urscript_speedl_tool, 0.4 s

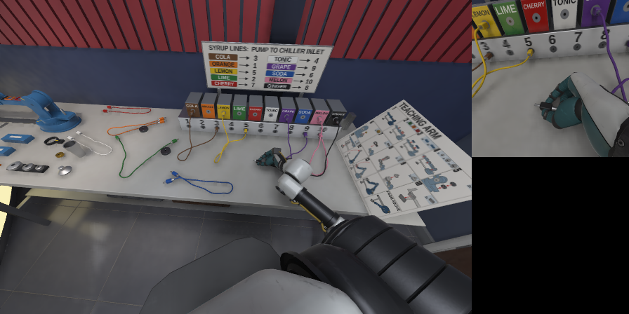R 122 580 463, -64 73 22, 32 0 95, 2, tips 15 35 124, 16 60 125, 7 44 65, -10 41 57, -21 40 52. Base. Head -25 48. Camera 600, 1 76 65, 100 -1 0

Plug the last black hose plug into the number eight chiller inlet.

speedl(in_tool([0.132, 0.074, -0.158, -0.47, 0.07, 0.25]), a=5)
rq_move(255)
set_thumb([0.002, 0.004, -0.003])
set_index([-0.001, -0.003, -0.001])
set_middle([0.000, 0.003, -0.001])
set_ring([0.000, 0.003, -0.004])
set_little([0.000, 0.000, 0.000])
set_base([0.000, 0.000, 0.000])
set_head([0.00, 0.00])
